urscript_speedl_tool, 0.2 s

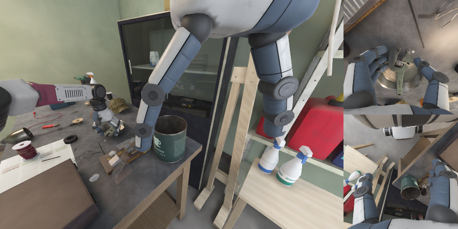R 45 73 111, 0 100 0, -100 0 0, 126, tips 0 -75 145, 23 74 147, 0 74 147, -23 74 147. L -348 387 514, 1 100 5, -98 2 -20, 62, tips 0 39 145, 23 -38 146, 0 -40 147, -23 -38 147. Camera 446, 0 47 88, 100 0 0

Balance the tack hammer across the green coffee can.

speedl(in_tool([0.000, 0.000, 0.000, 0.00, 0.00, 0.00]), a=5) # right
rq_move(0) # right
set_thumb([0.000, 0.000, 0.000]) # right
set_index([0.000, 0.000, 0.000]) # right
set_middle([0.000, 0.000, 0.000]) # right
set_ring([0.000, 0.000, 0.000]) # right
speedl(in_tool([-0.001, 0.000, -0.017, 0.00, 0.00, 0.00]), a=5) # left
rq_move(132) # left
set_thumb([0.000, 0.000, 0.000]) # left
set_index([0.000, 0.000, 0.000]) # left
set_middle([0.000, 0.000, 0.000]) # left
set_ring([0.000, 0.000, 0.000]) # left
